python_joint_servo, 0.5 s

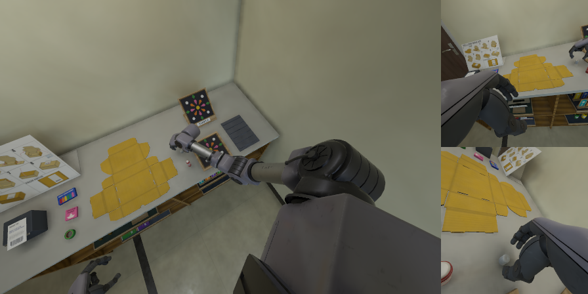R joints 22 3 66 18 -55 -26, 597 -258 833, 0 0 -100, 94 34 0, 47, tips 15 15 124, 23 78 125, 5 77 125, -11 40 66, -27 38 59. L joints -4 31 125 45 -75 16, 440 282 1013, -7 -34 -94, -98 18 1, 50, tips 15 -14 124, 23 -79 125, 5 -79 125, -11 -41 66, -27 -38 59. Torso joints 569. Base. Head -60 65. Camera 190 -53 1660, 21 -37 -90, -87 -50 0
right.servo_j([0.388, 0.048, 1.154, 0.313, -0.952, -0.460])
right.gripper.move(0.047)
right.move_thumb(0.015, 0.015, 0.124)
right.move_index(0.023, 0.078, 0.125)
right.move_middle(0.005, 0.077, 0.125)
right.move_ring(-0.011, 0.040, 0.066)
right.move_little(-0.027, 0.038, 0.059)
left.servo_j([-0.078, 0.544, 2.174, 0.794, -1.311, 0.285])
left.gripper.move(0.050)
left.move_thumb(0.015, -0.014, 0.124)
left.move_index(0.023, -0.079, 0.125)
left.move_middle(0.005, -0.079, 0.125)
left.move_ring(-0.011, -0.041, 0.066)
left.move_little(-0.027, -0.038, 0.059)
torso.move(0.569)
base.move(0.000, 0.000, 0.000)
head.move(-1.050, 1.130)

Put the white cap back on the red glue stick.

right.servo_j([0.386, 0.050, 1.150, 0.322, -0.938, -0.465])
right.gripper.move(0.046)
right.move_thumb(0.015, 0.016, 0.124)
right.move_index(0.023, 0.077, 0.125)
right.move_ring(-0.011, 0.040, 0.067)
right.move_little(-0.027, 0.037, 0.060)
left.move_index(0.023, -0.078, 0.125)
left.move_middle(0.005, -0.080, 0.125)
left.move_ring(-0.012, -0.040, 0.065)
